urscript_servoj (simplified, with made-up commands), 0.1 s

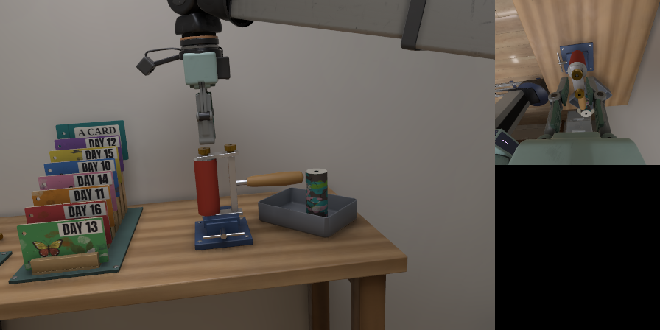R joints -44 102 235 235 0 -102 139, 705 633 192, 0 0 -100, 100 -8 0, 31. Torso joints 542. Camera 10 642 299, 97 -11 -24, -12 -99 -6
servoj([-0.7679, 1.7735, 0.235, 0.235, -0.0005, -1.7756, 2.4186])
rq_move(173)
set_torso([0.542])

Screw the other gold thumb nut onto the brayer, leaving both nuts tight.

servoj([-0.7612, 1.7757, 0.233, 0.233, -0.0010, -1.7776, 2.1762])
